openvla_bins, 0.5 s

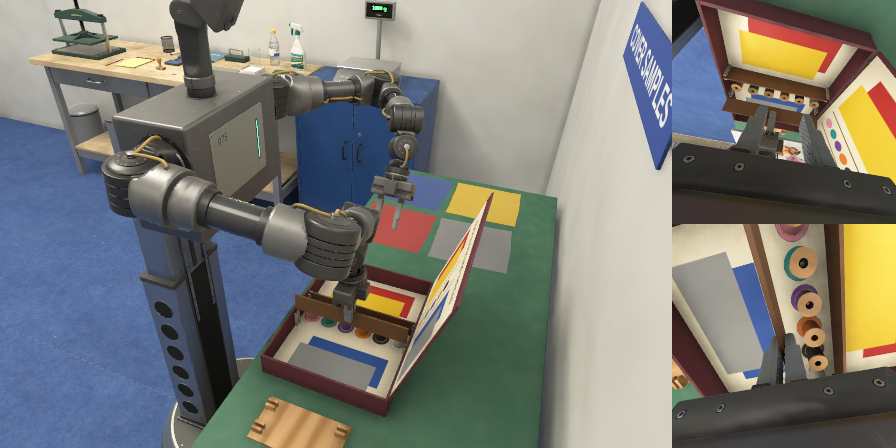R 35 231 1194, 0 83 55, 40 -51 76, 5. L 137 -3 1296, -21 97 6, 92 22 -33, 40. Base. Camera 1752, 0 -83 -56

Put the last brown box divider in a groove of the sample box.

128 136 134 128 126 127 14 128 128 128 128 128 128 92 128 128 128
